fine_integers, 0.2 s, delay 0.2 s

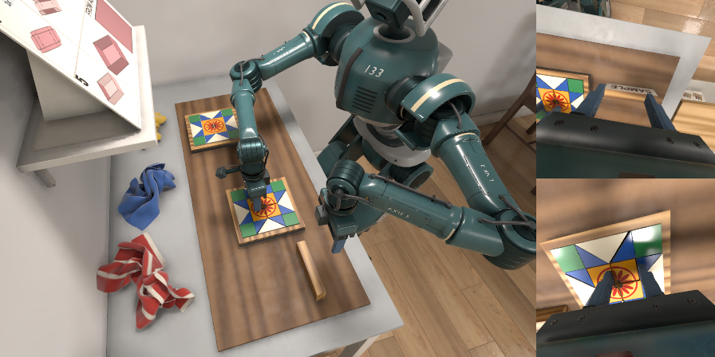R 454 62 48, 0 1 -100, -14 -99 -1, 45. L 352 300 146, 0 0 -100, 22 98 0, 70. Base. Camera 652 602 842, -26 -58 -77, -91 42 -1
45443,6158,4774,-31244,2229,9,4477,35163,29965,14580,-3489,-31202,-59,6977,0,0,0

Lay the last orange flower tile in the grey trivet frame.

43581,2967,8026,-31302,964,10,6846,35184,29948,14603,-3488,-31203,-60,6977,-13,-10,0
